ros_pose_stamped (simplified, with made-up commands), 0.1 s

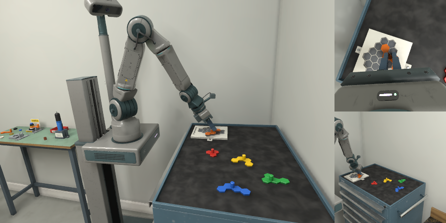R 495 87 40, 50 19 -85, 36 -93 0, 11. Base. Camera 514 -874 410, -24 93 -27, 97 23 -7
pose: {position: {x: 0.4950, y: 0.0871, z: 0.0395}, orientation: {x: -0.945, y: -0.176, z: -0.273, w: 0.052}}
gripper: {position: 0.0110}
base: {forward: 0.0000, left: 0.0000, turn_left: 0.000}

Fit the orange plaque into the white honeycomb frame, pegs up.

pose: {position: {x: 0.4952, y: 0.0873, z: 0.0325}, orientation: {x: -0.945, y: -0.175, z: -0.273, w: 0.052}}
gripper: {position: 0.0000}
base: {forward: -0.0001, left: 0.0000, turn_left: 0.000}
